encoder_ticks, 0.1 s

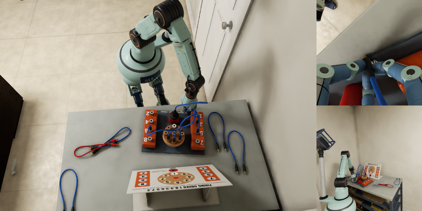R joints -12 23 117 -16 33 26, 410 59 35, 2 -12 -99, 100 -2 2, 6, tips 0 -14 144, 9 8 142, -7 2 140. Torso joints 272. Base. Camera 906 -359 1213, -44 21 -87, 44 90 0
1914,2313,3380,1872,2423,2346,6,0,-14,144,9,8,142,-7,2,140,272,0,0,2048

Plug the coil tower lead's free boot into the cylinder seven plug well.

1912,2302,3393,1867,2417,2353,30,0,17,121,-22,-15,110,22,-12,113,272,0,0,2048
